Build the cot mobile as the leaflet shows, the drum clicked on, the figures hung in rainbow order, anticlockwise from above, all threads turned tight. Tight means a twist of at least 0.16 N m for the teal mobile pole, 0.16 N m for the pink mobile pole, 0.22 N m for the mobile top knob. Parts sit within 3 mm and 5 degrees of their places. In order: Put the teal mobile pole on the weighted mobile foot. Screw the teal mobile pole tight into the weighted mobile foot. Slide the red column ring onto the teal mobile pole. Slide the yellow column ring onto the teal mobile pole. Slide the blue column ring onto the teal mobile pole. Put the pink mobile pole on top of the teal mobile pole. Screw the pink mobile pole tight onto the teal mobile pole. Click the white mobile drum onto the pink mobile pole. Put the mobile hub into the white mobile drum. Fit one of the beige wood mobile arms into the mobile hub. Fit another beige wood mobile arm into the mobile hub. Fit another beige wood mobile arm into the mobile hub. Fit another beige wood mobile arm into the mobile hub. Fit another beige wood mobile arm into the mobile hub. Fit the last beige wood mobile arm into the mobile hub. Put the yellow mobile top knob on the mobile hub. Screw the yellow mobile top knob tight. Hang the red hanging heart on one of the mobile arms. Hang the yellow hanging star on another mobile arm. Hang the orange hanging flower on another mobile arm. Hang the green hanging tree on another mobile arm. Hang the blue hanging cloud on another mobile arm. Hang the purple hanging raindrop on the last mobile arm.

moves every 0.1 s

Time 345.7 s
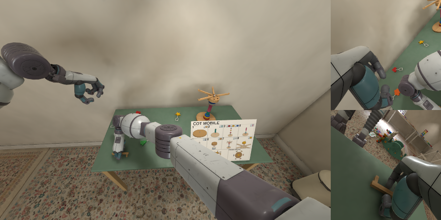C544 R423699343487599492497492400007t524538633i526578636m509554593e506603314 L414587362500600500465500406007t524462633i526422635m509446592e335555250 E498543

Rt500504501i501495500
R501501500t500504500i501495500
Rt500504500i501495500
Rt500503500i500495500
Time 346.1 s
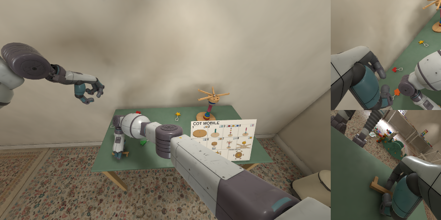C544 R423699343487599492497492400000t524542633i527572636m509554593e506603314 L414587362500600500465500406007t524462633i526422635m509446592e335555250 E498543

R500501500t500499500i499499500
Rt501503497i501496497m500500498
Rt502509495i502492495m500499496
Rt502513494i502489494
Rm500500496
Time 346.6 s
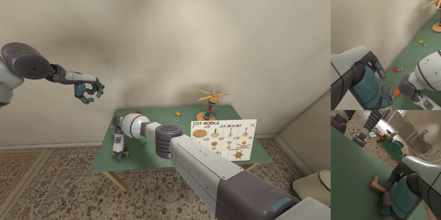C544 R423699343487599492497491400000t524543632i528571634m509554590e506603314 L414587362500600500465500406007t524462633i526422635m509446592e335555249 E498543

R500498500t501512495i502488494m500500496
R500494500m500500496
R501485500500501500500m500500496
R504474501501504500500m500500496
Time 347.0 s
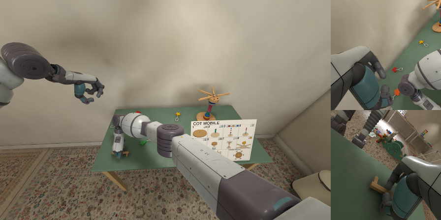C544 R423697343487599492496492400000t524543632i527571635m509554585e509603315 L414587362500600500465500406007t524462633i526422635m509446592e335555249 E498543

R511469505503510500500
R521471509505518499500i503487493m500501497
R531475511506526499500
R536478512506531498500
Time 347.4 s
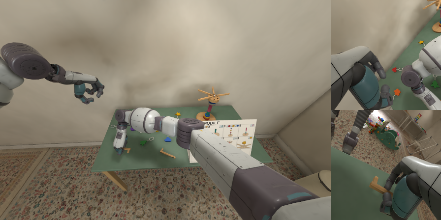C544 R430685346488599502474499403000t524543632i529570635m509555580e534603324 L414587362500600500465500406007t524462633i526422635m509446592e335555249 E498543

R538480513506534497500m500501498
R537480513506534497500
R537480513506534496500
R536479513505533495500
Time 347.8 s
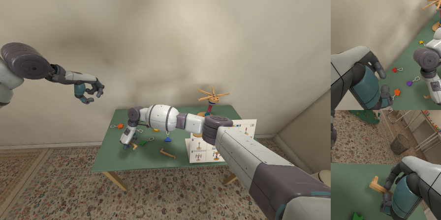C544 R445676352498599516433510426000t524543632i529570635m509556579e563602327 L414587362500600500465500406007t524462633i526422635m509446592e335555249 E498543

R536478513504534494500
R536478514504534493500
R536477514503534492500
R536477514502533492500
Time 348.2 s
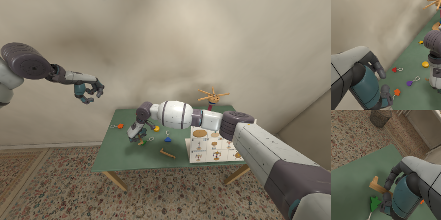C544 R461667358516597519409522466000t524543632i530570635m509556579e580596327 L414587362500600500465500406007t524462633i526422635m509446592e335555249 E498543

R536477515501533492500
R537477516500534492500e523481502
R537476516499534491500
R537475517499534491500
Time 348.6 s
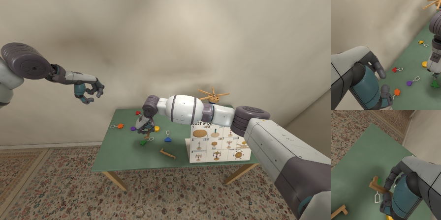C544 R477657364533594507406532511000t524543632i530570635m509556579e591589328 L414587362500600500465500406007t524462633i526422635m509446592e335555249 E498543

R537476516498533492500t502512494
R538476518497534492500
R538476518496534492500
R539477517495534492500
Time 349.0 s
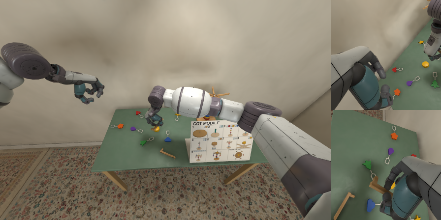C544 R490649369541590489422541546000t524543632i530570635m509556579e597583328 L414587362500600500465500406007t524462633i526422635m509446592e335555249 E498543

R540477518494533493500e512484501
R540478518493533494500e513477502
R541478518493533495500e514477501
R541479518492533495500e514483499
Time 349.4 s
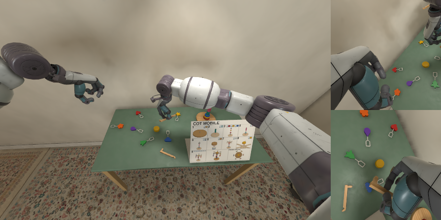C544 R509638376536584459459553574000t524543632i530570635m509556579e603576328 L414587362500600500465500406007t524462633i526422635m509446592e335555249 E498543

R542480518492533496500e514489497
R542481518491534497500e515491496
R543481518491533498500
R544483517491533498500
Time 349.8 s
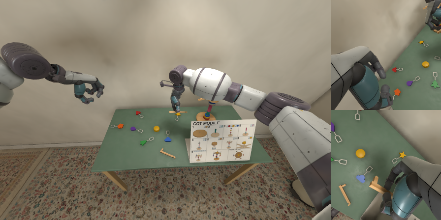C544 R525630382514577437498563577000t524543632i530570635m509556579e609572326 L414587362500600500465500406007t524462633i526422635m509446592e335555249 E498543

R544483517491533499500
R544485517491533501500t503513494
R544487517491533502500
R544488516491533503500e520496488
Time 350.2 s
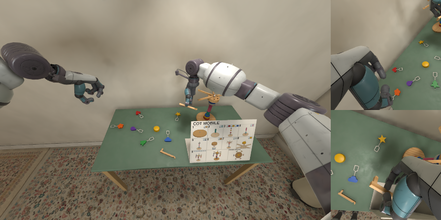C544 R541623388481568429531573562000t525543632i530570635m509556579e617571322 L414587362500600500465500406007t524462633i526422635m509446592e335555249 E498543

R544489515492533503500e522496487
R544491515493533504500e522498485
R544494515493533505500e523502483
R544494515493533507500e523502482
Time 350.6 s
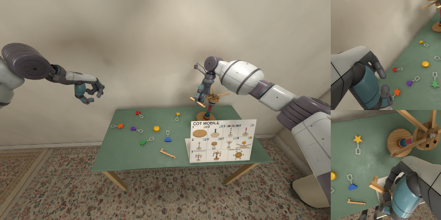C544 R557619395445559440549580534000t525544632i530570635m509556579e626570316 L414587362500600500465500406007t524462633i526422635m509446592e335555249 E498543

R543498514494532507500e524504480
R543499514495532508500e525505477
R542500514496533509500e525506475
R542503513496534510500e526507472
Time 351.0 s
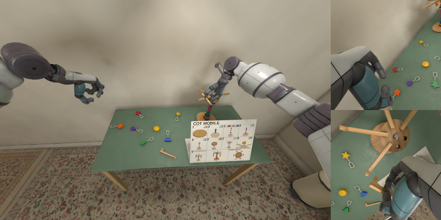C544 R573618402418547468549587504000t525544632i530570635m509556579e636572307 L414587362500600500465500406007t524462633i526422635m509446592e335555249 E498543

R539505513498533510500e525510471
R537507513499531509500e522514471
R530506511499525508500
R521505508500518506500
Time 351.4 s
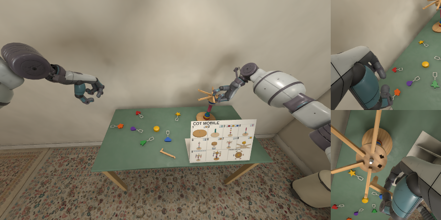C544 R587620409407536505534592484000t525544632i530570635m509556579e644577297 L414587362500600500465500406007t524462633i526422635m509446592e335555249 E498543

R511503505501510503500
R504502501500505501500
hold
R500500500
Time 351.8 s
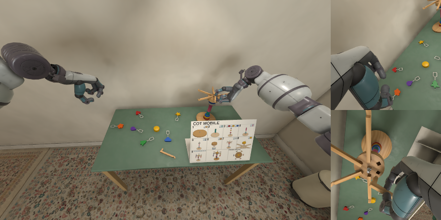C544 R591620411407533514530593481000t525544632i530570635m509556579e646577294 L414587362500600500465500406007t524462633i526422635m509446592e335555249 E498543

hold
L500500500
R500502500500499500500
R500503499500498500500
R501505499500497500500
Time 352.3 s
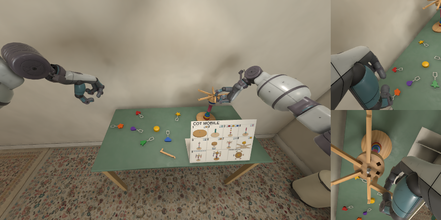C544 R591621410406533512530593481000t525544632i530570635m509556579e646578294 L414587362500600500465500406007t524462633i526422635m509446592e335555249 E498543

R502505499500497500500
R502506499499497499500
R501505498499497499500
R501505499499497499500
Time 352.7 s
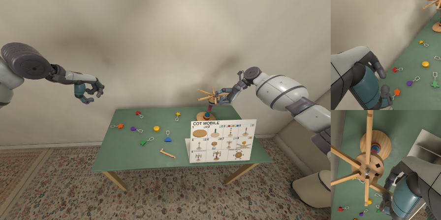C544 R591623409406533508532593482000t525544632i530570635m509556579e645578295 L414587362500600500465500406007t524462633i526422635m509446592e335555249 E498543

R501505499500497500500
R501505499500497500500
R502505498500497499500
R501505499
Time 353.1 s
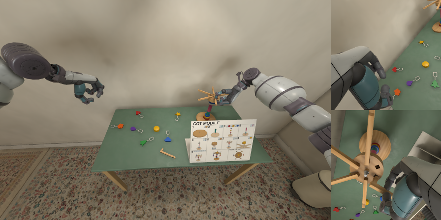C544 R592625409406534504533593483000t525544632i530570635m509556579e644579296 L414587362500600500465500406007t524462633i526422635m509446592e335555249 E498543

R500504500
R499503501
R498502501t503512495i500488493
R497502500500501501500
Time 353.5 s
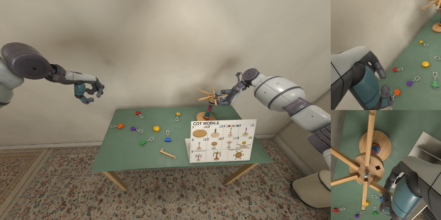C544 R591627409406534504533593483000t525543633i528570635m509556579e643579297 L414587362500600500465500406007t524462633i526422635m509446592e335555249 E498543

R497502500500503503500
R501503500501502507500
R503504499503501511500
R504506499504500513500
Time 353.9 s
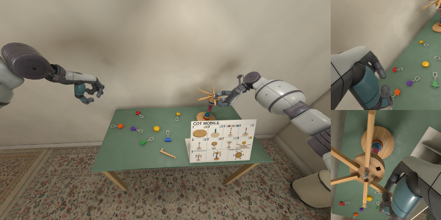C544 R591627409403524507523596485000t526543633i527570635m509556579e644582295 L414587362500600500465500406007t524462633i526422635m509446592e335555249 E498543

R504506500503500514500
R503507500502500512500
R502507500502500508500
R500506500501500504500
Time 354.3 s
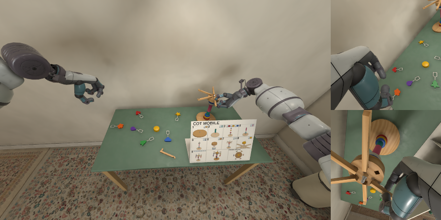C544 R592629409401510507509599488000t526543633i527570635m509556579e643586293 L414587362500600500465500406007t524462633i526422635m509446592e335555249 E498543

R500505500
R500506500
R501505500
hold
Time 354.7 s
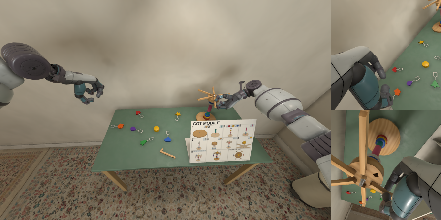C544 R592631409401509507508599488000t525543633i527570635m509556579e642588293 L414587362500600500465500406007t524462633i526422635m509446592e335555249 E498543

hold
hold
R498501501500503500500t502510495i502491495
R496501501500507500500t502508496i501493496
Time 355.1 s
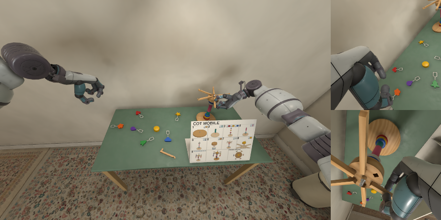C544 R592631409401509510508599488000t525543633i527570635m509556579e642588292 L414587362500600500465500406007t524462633i526422635m509446592e335555249 E498543

R493501501500512500500t502506497i501494497
R490500501500516500500t502505498i501495498e517500477
R488500502500520501500i501496498e519498475
R487500504500521501500t502504498i501497498
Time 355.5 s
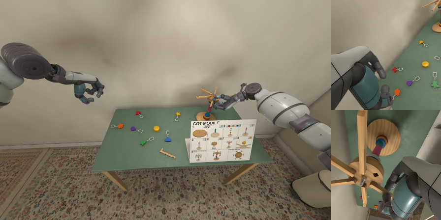C544 R588631411406509533505599487000t525543633i527570635m509556579e649588284 L414587362500600500465500406007t524462633i526422635m509446592e335555250 E498543

R488501505499521501500t501504499i500497498
R489500505499519500500
R492500504500515500500t501503499i500497499
R495500503500510500500
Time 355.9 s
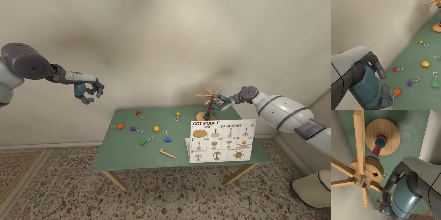C544 R585631414417509554502599486000t525542633i527570635m509556579e653587277 L414587362500600500465500406007t524462633i526422635m509446592e335555249 E498543

Rt501503499m500500501
hold
hold
hold
Rt500502499i500498499
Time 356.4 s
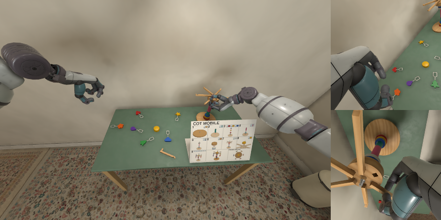C544 R584631414418509556501599485000t525542633i527570635m509556579e654587276 L414587362500600500465500406007t524462633i526422635m509446592e335555249 E498543

R500499500t500501500i500499500
Rt500499500i500501500
hold
Rt500499500i500501500
R500500499t501499500i500501500
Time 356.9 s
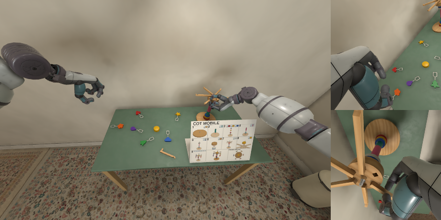C544 R584631414418509556501599485002t525541633i527572636m509556579e654587276 L414587362500600500465500406007t524462633i526422635m509446592e335555249 E498543

R504500497t501497500i500503500
R509499493t500495500i499507499m500499504
R516497488t499497500m500500507
R518494482499498498500t499499500i499503500m500500507
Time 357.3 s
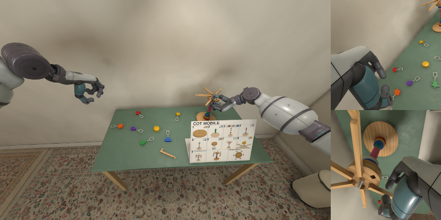C544 R587631411418509556501599485009t525537633i526578635m509555583e656586273 L414588362500600500465500406007t524462633i526422635m509446592e335555249 E498543

R508486475497493493500t499501500m500500507
R492478471495489488500m500499506
R476473467494485484500m500499505
R466473464493483481500
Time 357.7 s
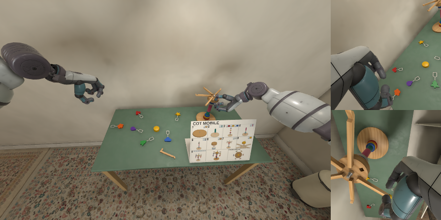C544 R586624400414524545517597481008t524538633i526578635m509554591e660578271 L414587362500600500465500406007t524462633i526422635m509446592e335555250 E498543

R462476462493482479500
R460480460494482478500
R459487458496482478500
R458493458497481478500e490492523
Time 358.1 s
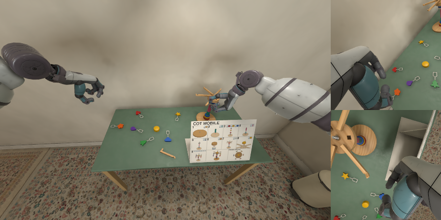C544 R571617383417552522549585482008t524538633i526578635m509554592e659572277 L414588362500600500465500406007t524462633i526422635m509446592e335555250 E498543

R457499458499481479500
R457505458500482479500
R457512458501482479500
R458517459502481480500
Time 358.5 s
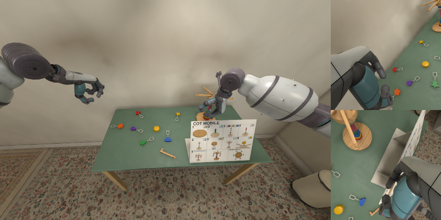C544 R555620365433574503574567497008t524538633i526578635m509554592e653572286 L414588362500600500465500406007t524462633i526422635m509446592e335555250 E498543

R459523461503481481500
R461529463505481481500
R463534466506480482500e471517528
R465539468507480483500e470518526
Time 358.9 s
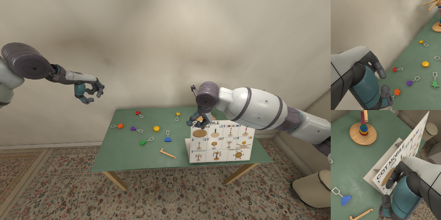C544 R541631349455589494586545523008t524538633i526578635m509554592e643579297 L414587362500600500465500406007t524462633i526422635m509446592e335555250 E498543

R467543472508480485500e470521522
R469547474510479486500e470525518
R473550478511479487500e471525514
R476553481511479488500e473524511
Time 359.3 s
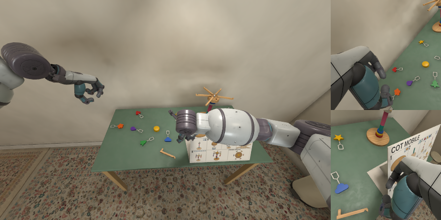C544 R529650339476597496582523552008t524538633i526578635m509554592e631588305 L414587362500600500465500406007t524462633i526422635m509446592e335555249 E498543

R479554485512478490500e476523506
R481557487512478491500e480522503
R484557491513478493500e484520501
R487554494512479494500e488517499
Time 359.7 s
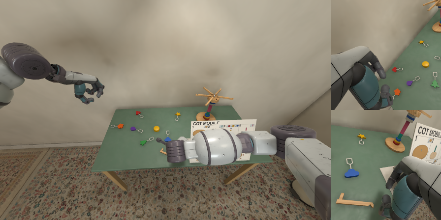C544 R522670334488599505566504575008t524538633i526578635m509554592e622596308 L414587362500600500465500406007t524462633i526422635m509446592e335555250 E498543

R492543497509484496500e493513497
R495528499507489498500e496507497
R498514500e500503498
R500506500501498501500
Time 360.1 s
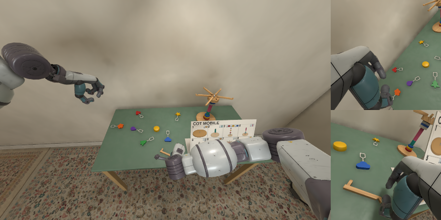C544 R519685333492599515549491587008t524538633i526578635m509554592e619600307 L414588362500600500465500406007t524462633i526422635m509446592e335555250 E498543

hold
hold
hold
hold
R495507503
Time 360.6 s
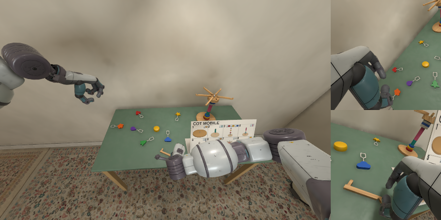C544 R519685334491598515549492587008t524538633i526578635m509554592e620600307 L414588362500600500465500406007t524462633i526422635m509446592e335555250 E498543

R490515507
R485523510
R484526512e479513506
R488524509e483511505
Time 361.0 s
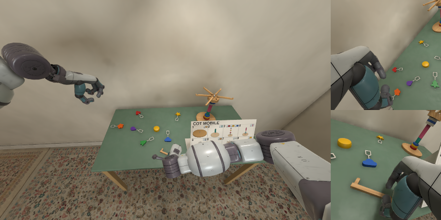C544 R514693337491599515549492587008t524538633i526578635m509554592e613605308 L414588362500600500465500406007t524462633i526422635m509446592e335555250 E498543

R494519504e490508501
R499513501
R501508500
hold
